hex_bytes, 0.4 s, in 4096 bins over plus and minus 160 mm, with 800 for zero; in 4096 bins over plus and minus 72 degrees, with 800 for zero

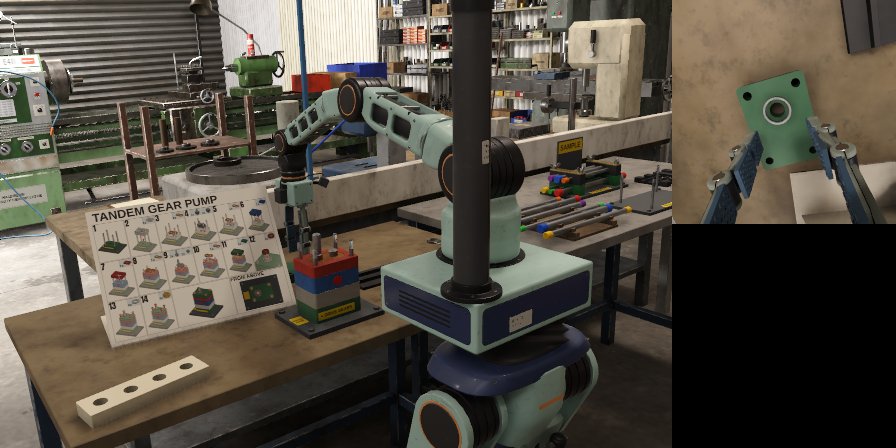R -128 530 1654, 0 100 0, 55 0 -83, 53. Base. Camera 608, -1 27 96, 100 5 0

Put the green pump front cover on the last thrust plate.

80A7EB8D37FD8007EE463800800800
